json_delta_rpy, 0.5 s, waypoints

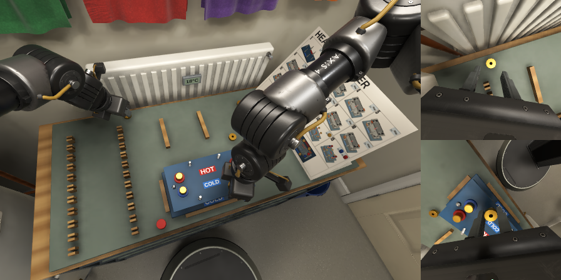R 368 -91 118, 0 0 -100, -89 46 0, 26. L 712 165 85, 35 -20 -92, -51 -86 0, 46. Base. Camera 268 73 638, 42 -25 -87, -32 -94 12

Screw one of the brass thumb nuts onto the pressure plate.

{"right": {"position": {"x": -0.1, "y": 1.0, "z": -3.6}, "rotation": {"roll": 0.2, "pitch": 0.0, "yaw": 53.8}, "grip": 0.00}, "left": {"position": {"x": -0.3, "y": 0.5, "z": 0.2}}, "base": {"forward": 0.1, "left": 0.0, "turn_left": 0.0}}
